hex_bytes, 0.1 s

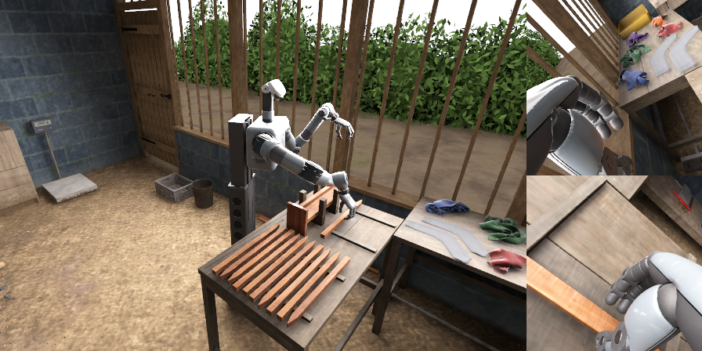R 471 954 1455, -21 96 19, 73 29 -63, 32, tips 17 23 124, 26 71 125, 6 72 125, -15 71 121. L 540 646 1892, 18 98 -9, -88 20 43, 32, tips 17 -23 123, 26 -71 125, 6 -71 124, -15 -72 121. Base. Camera 1815, 0 44 90, 100 0 0

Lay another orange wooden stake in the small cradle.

80983C84D7D67F5803AC0800800800800800800800800800800800800800800800800800800AA2800800800800800800800800800800800800800800800
